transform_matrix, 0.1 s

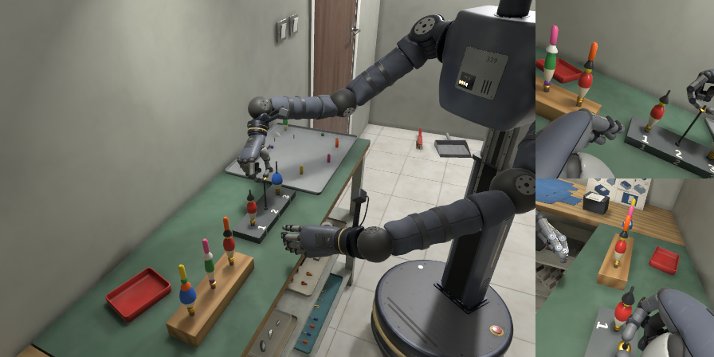R 674 -218 132, -14 35 -93, 90 44 3, 4, tips 18 33 106, 19 58 108, 7 44 67, -10 41 60, -21 40 54. L 665 14 111, -30 -79 -54, -92 38 -4, 96, tips 15 12 123, 21 -106 124, 4 -106 125, -12 -107 122, -28 -104 102. Base. Camera 1077 660 755, -36 -76 -54, -89 46 -5
right matrix: -0.417 0.899 -0.138 0.674 0.828 0.438 0.351 -0.218 0.376 0.032 -0.926 0.132; gripper: 0.004; thumb: 0.018 0.033 0.106; index: 0.019 0.058 0.108; middle: 0.007 0.044 0.067; ring: -0.010 0.041 0.060; little: -0.021 0.040 0.054
left matrix: -0.234 -0.925 -0.300 0.665 -0.486 0.379 -0.787 0.014 0.842 -0.038 -0.538 0.111; gripper: 0.096; thumb: 0.015 0.012 0.123; index: 0.021 -0.106 0.124; middle: 0.004 -0.106 0.125; ring: -0.012 -0.107 0.122; little: -0.028 -0.104 0.102
base: 0.000 0.000 0.000

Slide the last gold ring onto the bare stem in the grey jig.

right matrix: -0.417 0.899 -0.137 0.674 0.828 0.438 0.351 -0.219 0.375 0.033 -0.926 0.109; gripper: 0.001; thumb: 0.018 0.034 0.105; index: 0.019 0.055 0.106; middle: 0.007 0.044 0.068; ring: -0.010 0.042 0.059; little: -0.021 0.041 0.054
left matrix: -0.234 -0.925 -0.300 0.665 -0.487 0.379 -0.787 0.014 0.842 -0.038 -0.539 0.111
